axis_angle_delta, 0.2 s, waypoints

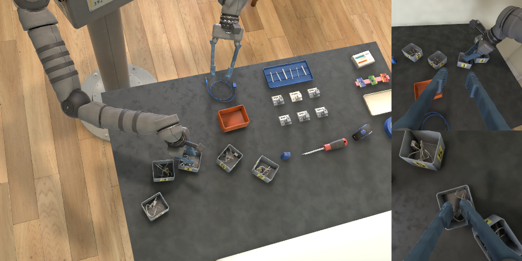R 695 -61 871, 31 22 -92, 58 -81 1, 14. L 559 150 1098, 58 -53 -61, -67 -74 0, 36. Camera 941 -390 2226, -22 28 -93, 60 80 10

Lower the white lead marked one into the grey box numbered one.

right position: -0.7 -0.6 2.9; rotation: -0.43 0.89 0.16 0.3; gripper: 2.6
left position: 0.0 -0.1 -0.1
